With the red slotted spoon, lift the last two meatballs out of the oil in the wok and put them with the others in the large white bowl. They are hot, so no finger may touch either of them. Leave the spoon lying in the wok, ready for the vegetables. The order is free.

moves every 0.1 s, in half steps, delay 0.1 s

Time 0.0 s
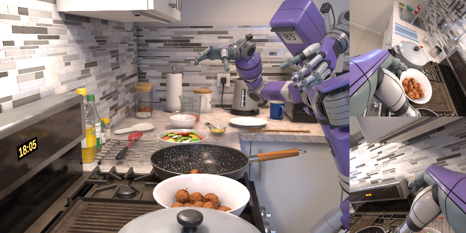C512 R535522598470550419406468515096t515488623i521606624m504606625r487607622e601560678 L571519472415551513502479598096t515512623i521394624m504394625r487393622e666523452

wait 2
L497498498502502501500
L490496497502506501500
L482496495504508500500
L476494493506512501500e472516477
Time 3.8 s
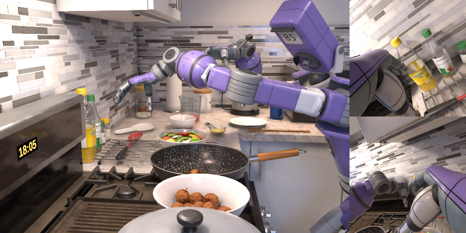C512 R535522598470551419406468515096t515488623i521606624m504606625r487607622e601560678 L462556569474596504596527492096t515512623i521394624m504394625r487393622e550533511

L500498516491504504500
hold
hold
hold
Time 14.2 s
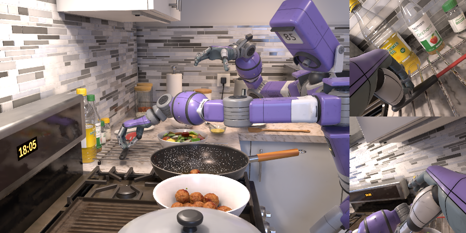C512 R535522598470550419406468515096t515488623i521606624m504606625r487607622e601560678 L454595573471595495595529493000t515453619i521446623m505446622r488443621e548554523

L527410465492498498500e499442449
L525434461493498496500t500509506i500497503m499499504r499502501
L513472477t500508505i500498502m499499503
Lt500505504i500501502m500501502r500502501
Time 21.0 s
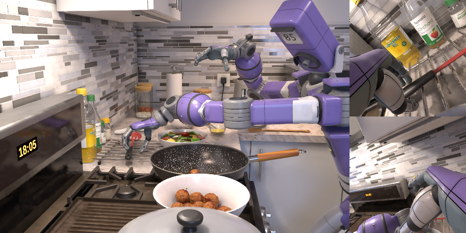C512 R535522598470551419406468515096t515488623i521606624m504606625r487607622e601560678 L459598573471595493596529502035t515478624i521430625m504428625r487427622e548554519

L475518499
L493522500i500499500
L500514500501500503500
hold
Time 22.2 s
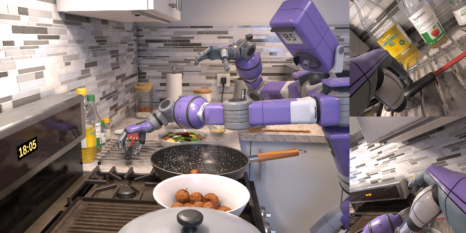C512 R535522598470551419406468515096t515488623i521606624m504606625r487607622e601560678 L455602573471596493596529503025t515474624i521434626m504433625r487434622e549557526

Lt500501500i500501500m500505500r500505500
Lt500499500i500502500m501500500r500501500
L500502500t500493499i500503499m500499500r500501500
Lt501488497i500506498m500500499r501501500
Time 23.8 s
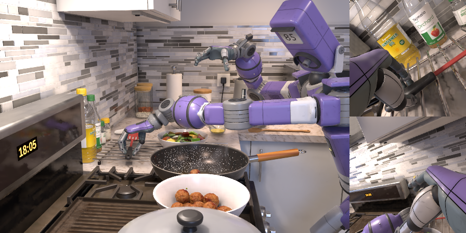C512 R535522598470551419406468515096t515488623i521606624m504606625r487607622e601560678 L455602573471596493596529503018t516471624i522439626m505437625r488439622e549557526

L500492500
L502482501498500499500
L503476499
L504474500497500501500
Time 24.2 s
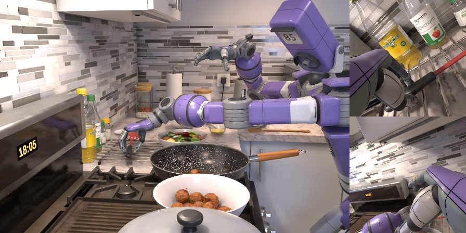C512 R535522598470551419406468515096t515488623i521606624m504606625r487607622e601560678 L455601573472596493596529503018t516471624i522438626m505437625r487439622e549556526

L503474499
L503478499
L503482499
L503486499
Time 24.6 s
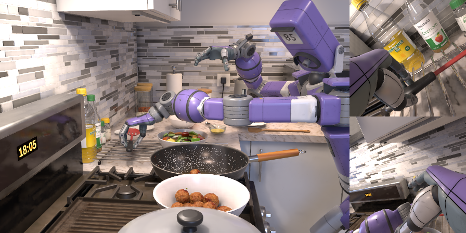C512 R535522598470551419406468515096t515488623i521606624m504606625r487607622e601560678 L456595573471595491596529503018t516470624i522438626m505437625r487439622e548553525

hold
hold
hold
L505480499498498499500
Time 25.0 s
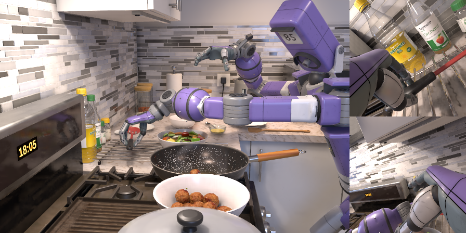C512 R535522598470551419406468515096t515488623i521606624m504606625r487607622e601560678 L457594573471595491596529503018t516470624i522438626m505437625r487439622e548552524

L512460495494498499500
L520438486492498498500e498458480
L528430472492498498500e496454463
L531428453490498497500t501469488i498520492e500456444
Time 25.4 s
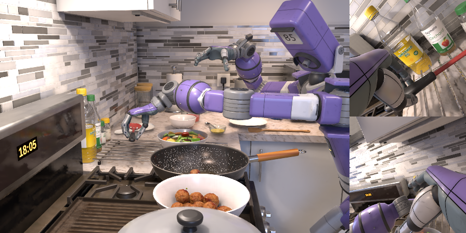C512 R535522598470551419406468515096t515488623i521606624m504606625r487607622e601560678 L460584570472595487596528503018t516470624i522438626m505437625r487439622e548548522

L534434441491498495500e504456437
L533442434492498493500
L534442429492500493500
L535452428491500492500
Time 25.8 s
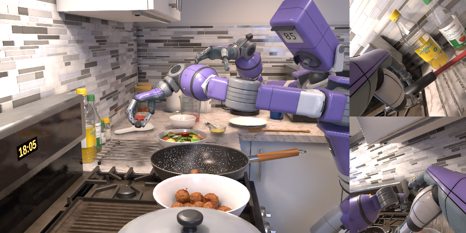C512 R535522598470550419406468515096t515488623i521606624m504606625r487607622e602560678 L467570557475595480597525502018t516471625i523439626m505437625r487439622e549538509

L533446427490500494500
L532448424490500494500
L531452421488502493500
L529458422487502495500e527472441
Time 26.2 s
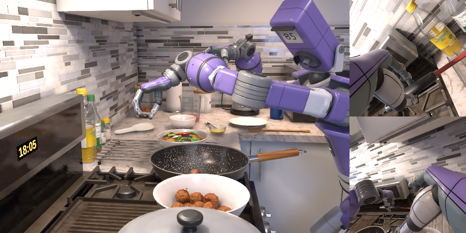C512 R535522598470550419406468515096t515488623i521606624m504606625r487607622e602560678 L475559541479594473598522500018t516471625i523439626m505437625r487439622e552533495

L527460416487502495500
L528464415485502494500
L528466415485504494500
L525472415484504496500
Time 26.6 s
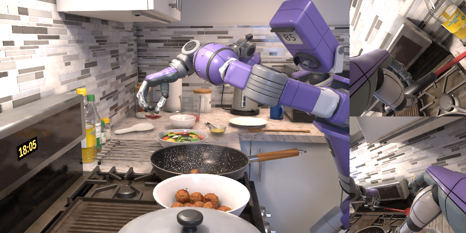C512 R535522598470550419406468515096t515488623i521606624m504606625r487607622e601560678 L481550522482591463598518495018t516471625i523439626m505437625r487439622e558528482

L525470413484504496500
L525470413484504496500e536492449
L527470412484504496500e540490449
L527472416484506496500
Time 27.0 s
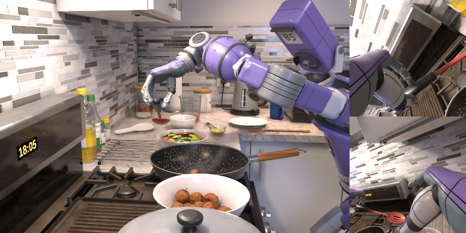C512 R535522598470550419406468515096t515488623i521606624m504606625r487607622e601560678 L486544503483586453598514490018t516471625i523439626m505437625r487439622e565527470

L527472412482506495500
L527472412482504495500
L527474416482504495500
L527472416482504495500
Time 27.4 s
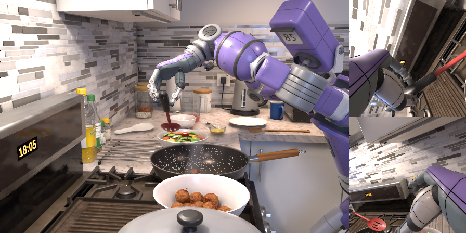C512 R535522598470550419406468515096t515488623i521606624m504606625r487607622e601560678 L492538486483581444598510485018t516471625i523439626m505437625r487439622e574527460

L529474413482504495500e544502463
L528476415482506495500
L529486417481506496500
L525518432483504497500t502469487i497520491r501505498
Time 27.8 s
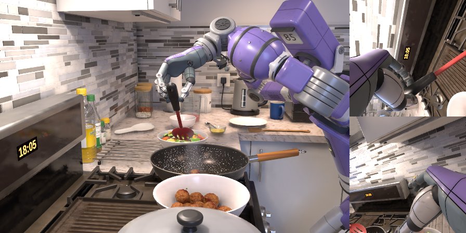C512 R535522598470550419406468515096t515488623i521606624m504606625r487607622e601560678 L499532464484572433598503479018t516471625i523439626m505437625r487439622e583528452

L520552449483502497500
L512572475488502498500
L505572496r500503499
L502556504497500501500
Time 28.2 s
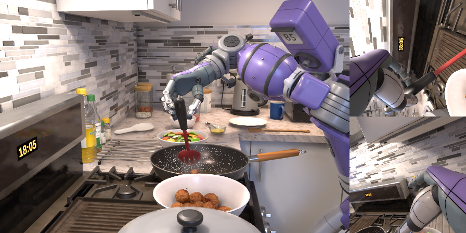C512 R535522598470551419406468515096t515488623i521606624m504606625r487607622e601560678 L503541455483565426597499477018t516471624i521439626m505438625r488440621e590535446

L501534503
hold
L500504500
hold
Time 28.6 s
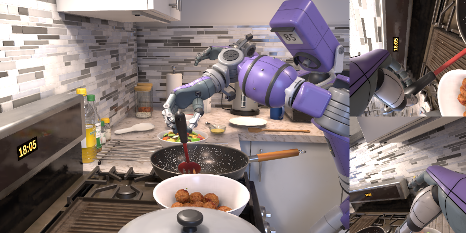C512 R535522598470551419406468515096t515488623i521606624m504606625r487607622e601560678 L503549455483564425597499477018t516471624i521439626m505438625r487440621e592539444

hold
L498516499503504499500
L494530499505506499500
L495538501505508499500
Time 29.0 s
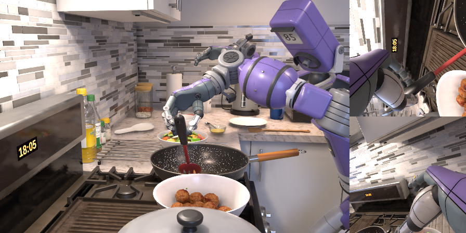C512 R535522598470551419406468515096t515488623i521606624m504606625r487607622e601560678 L502552455482565426597499475018t516471624i521439626m505438625r487440621e592539444

L497536510505508499500
L502524524
L510512538500498500500
L520504541500492500500e485486510
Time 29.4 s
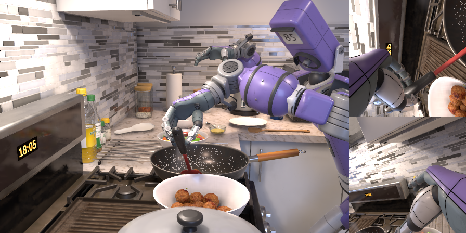C512 R535522598470551419406468515096t515488623i521606624m504606625r487607622e601560678 L502558459480567429596499472018t516471624i521439626m505438625r487440621e593541443

L526500540500488500500
L527500538502486501500
L528504536503486499500
L526508531505486499500
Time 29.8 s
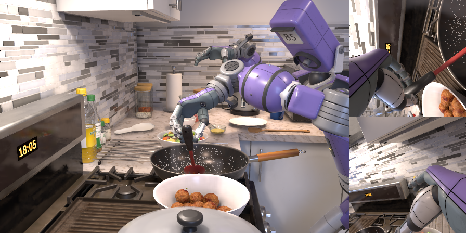C512 R535522598470551419406468515096t515488623i521606624m504606625r487607622e601560678 L508559467486567427598500480018t516471624i521439625m505438625r487440621e590539445

L523516520511488497500
L517528503517490498500t501468487i499520492
L511536488523492500500
L512540484526492499500
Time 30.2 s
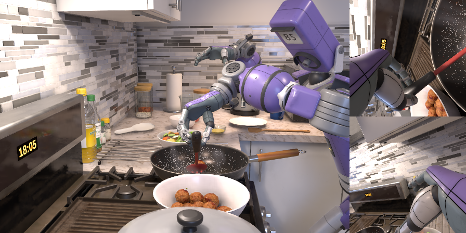C512 R535522598470551419406468515096t515488623i521606624m504606625r487607622e601560678 L512564471492574433599500489018t516471624i521439626m505438625r487440621e589539445

L514540487526492499500
L516540493526492499500
L516538500528492500500
L512530511531494502500
